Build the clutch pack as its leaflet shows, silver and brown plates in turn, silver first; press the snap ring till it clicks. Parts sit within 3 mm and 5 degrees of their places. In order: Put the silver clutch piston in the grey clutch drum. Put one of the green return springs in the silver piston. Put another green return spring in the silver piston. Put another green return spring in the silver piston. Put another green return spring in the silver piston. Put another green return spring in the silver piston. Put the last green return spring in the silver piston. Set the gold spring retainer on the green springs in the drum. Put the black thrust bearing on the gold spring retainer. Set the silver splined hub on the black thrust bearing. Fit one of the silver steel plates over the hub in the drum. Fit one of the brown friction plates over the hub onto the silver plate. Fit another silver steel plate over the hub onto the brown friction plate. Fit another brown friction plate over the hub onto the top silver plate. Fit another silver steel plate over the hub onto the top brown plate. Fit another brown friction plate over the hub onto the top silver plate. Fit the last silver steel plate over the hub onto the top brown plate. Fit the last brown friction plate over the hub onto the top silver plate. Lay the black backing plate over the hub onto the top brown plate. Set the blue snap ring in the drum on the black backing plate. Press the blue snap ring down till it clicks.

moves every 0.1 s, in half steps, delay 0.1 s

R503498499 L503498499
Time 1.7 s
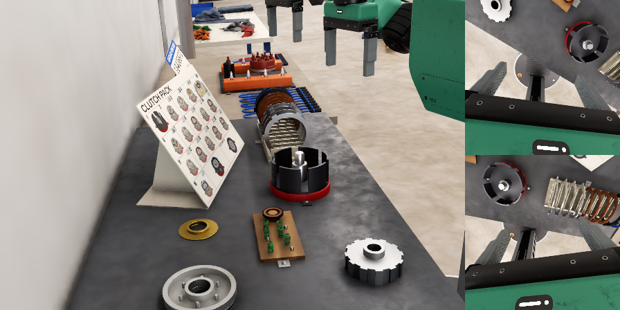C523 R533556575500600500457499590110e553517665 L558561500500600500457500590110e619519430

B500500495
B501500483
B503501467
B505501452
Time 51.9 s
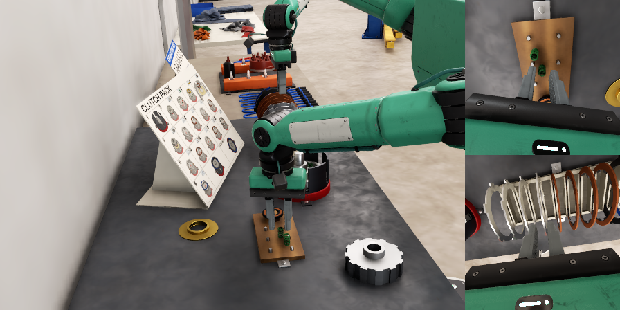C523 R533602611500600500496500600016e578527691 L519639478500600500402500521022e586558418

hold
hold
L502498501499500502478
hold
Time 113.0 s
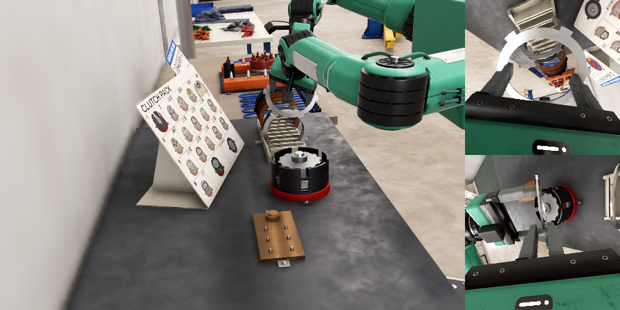C523 R539582579477569431497570571016e588538702 L536594571498571571412465532090e564557442

R511474534502498501500 L505512481489504502500
R509484550511498498500 L506520468478506502500
R503506559522498493500 L505528459471510504500
R494526562529496492500e507494503 L502532454466510504500
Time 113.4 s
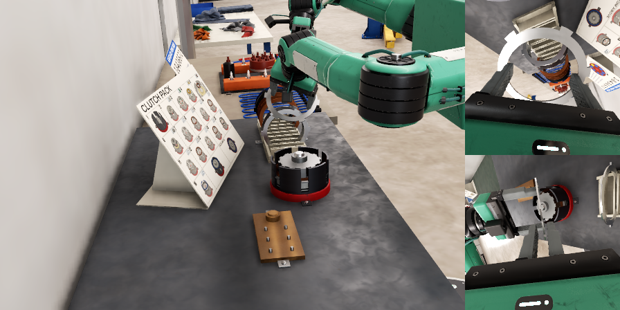C523 R540579585478571433497568573016e593539706 L536596567499577564413467537090e564556442

R489538562533496491500e498490495 L502534449464510504500
R489542562536496490500e492488493 L504530450466510504500
R492542561536496490500e488490491 L504530450467512502500
R491540563536494490500e483490487 L503530452467512502500
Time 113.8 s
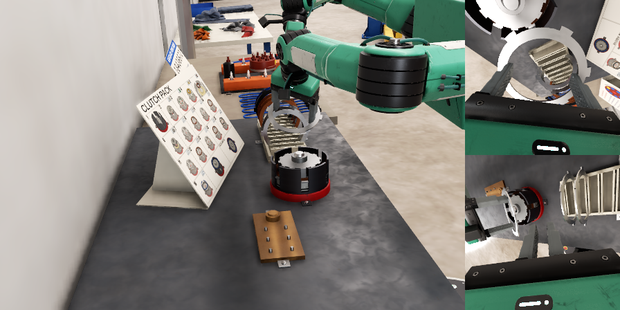C523 R538586599484585450498550586016e594538707 L537604557501590544417476551090e564550444

R489540562536494490500e482488487 L503530452464510504500
R489538562536496490500 L503530452464510504500
R489538562536496490500 L503530452466510504500
R489538564535496492500 L502530454471510504500
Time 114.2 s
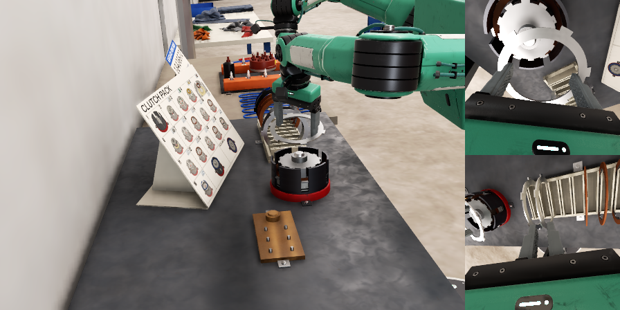C523 R535595612492596473498527596016e592536705 L537611547501598520422489562090e563546447

R490536560533496491500 L503532463475508503500
R492528548528496494500 L504536474482506502500
R496520533519498494500e482490485 L504538484489502500500
R501508515511500498500 L501532492
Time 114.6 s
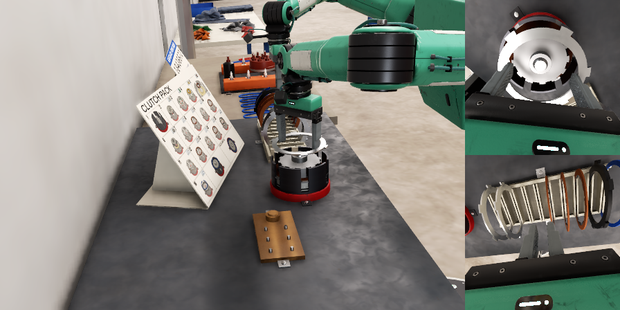C523 R532602625499600495496505600016e589536702 L537618540500600502426499567090e561545450

R503500503504500500500 L501522496
L503510499
R503498499
hold
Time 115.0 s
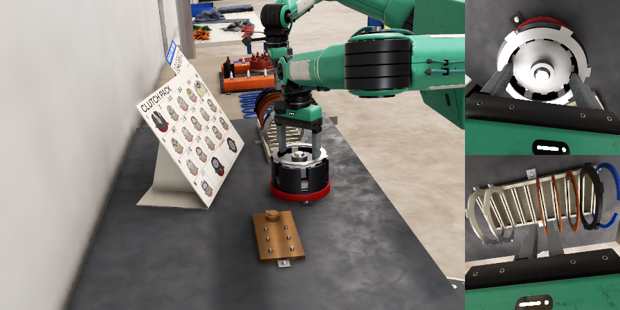C523 R532604627500600500496500600016e588535701 L537624539500600500426500567090e560547451

hold
R501506498 L503502497500502500500
R501514498 L503506497
R503526499 L503508499
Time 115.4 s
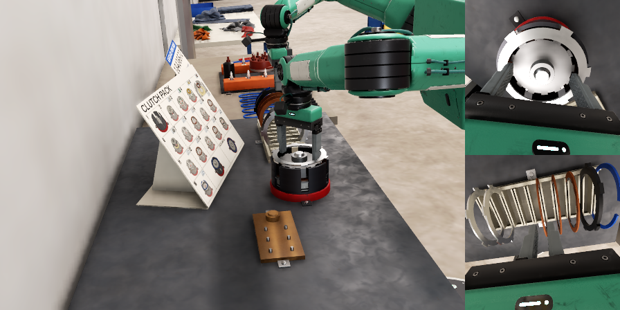C523 R532605627500600500496500600016e588535701 L537624539500600500427500568090e560547451

R503532499 L503508499497500501500
R503532499 L503506499
R503526499 L503502499500500500500
R503520499 L501500498
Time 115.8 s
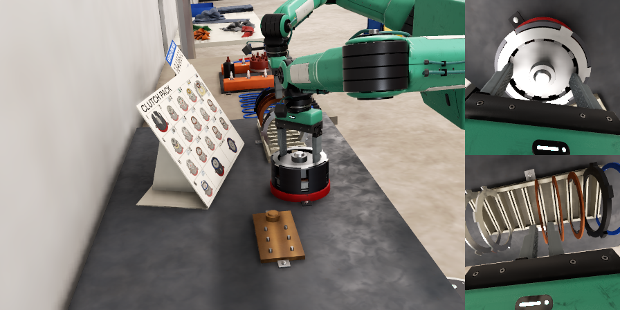C523 R532612627500600500496500600016e586537701 L537626539500600498427501568090e560548452

R503512499
L503498499
hold
hold
hold
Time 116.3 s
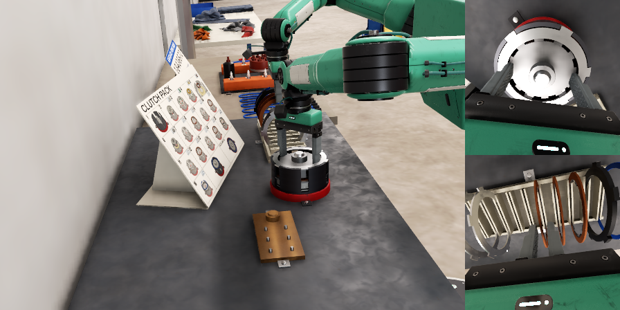C523 R532614628500600500496500600016e586539701 L537626539500600499427501568090e560549451

R501498498500500500484 L501498498500500500490
hold
L503498499500500500497
hold
hold
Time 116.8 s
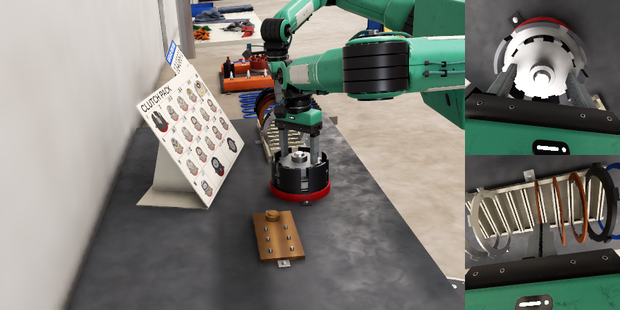C523 R532614627500600500495500600002e586539701 L537626539500600499427501568079e560549451

hold
R503486497 L503476497
R503470497 L503452499502500501500
R503444499e504478495 L502432505506498500500
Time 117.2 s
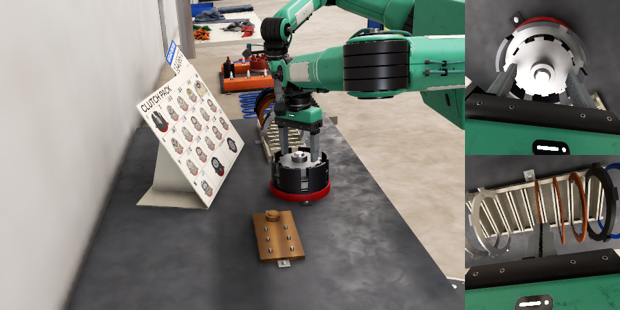C523 R532613627500600500495500600002e586538701 L537623539500600499427501568079e560548451

R503424499e510470497 L503426514513496499489
R503408499e511468498 L503434527524492498500
R501400496e508468495 L502450535533490498500
R500398494500500500500e507470494 L502458539536488496500
